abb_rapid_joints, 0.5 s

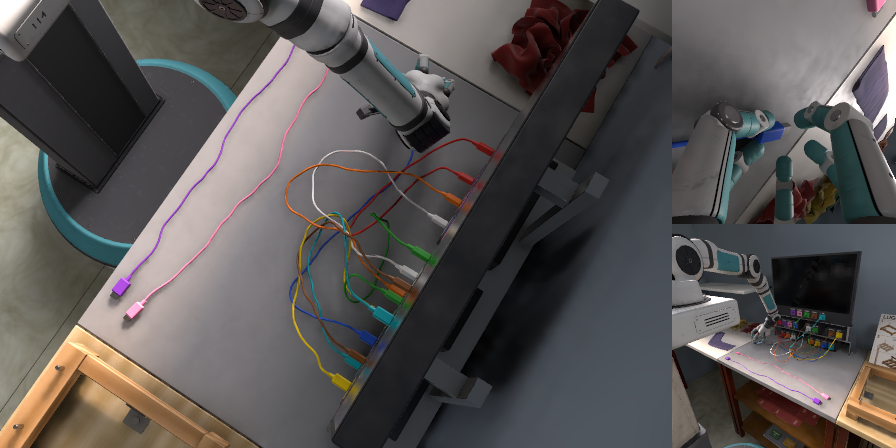R joints -16 88 57 -131 -54 81, 594 308 29, -26 56 -79, 28 83 49, 42, tips 0 -28 147, 28 -9 147, 17 24 147, -17 24 146, -28 -9 147. Torso joints 875. Base. Camera 748 -244 1274, -11 19 -98, 85 53 1
MoveAbsJ [-15.6,87.8,56.9,-131.4,-54.0,81.4], vmax, fine, tool0;
g_MoveTo 42.1;
Set_thumb [0.0,-28.2,146.7];
Set_index [28.0,-9.0,146.6];
Set_middle [17.4,24.2,146.5];
Set_ring [-16.9,23.7,146.4];
Set_little [-27.8,-8.8,146.5];
Set_torso [875.3];
Set_base [0.0,0.0,0.0];

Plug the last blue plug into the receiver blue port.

MoveAbsJ [-15.7,88.8,55.8,-131.3,-54.0,81.5], vmax, fine, tool0;
g_MoveTo 17.6;
Set_thumb [0.0,-17.1,144.4];
Set_index [16.4,-5.3,144.0];
Set_middle [10.1,13.6,144.0];
Set_ring [-9.9,13.7,143.8];
Set_little [-16.0,-5.2,143.4];
Set_base [0.2,0.0,0.0];
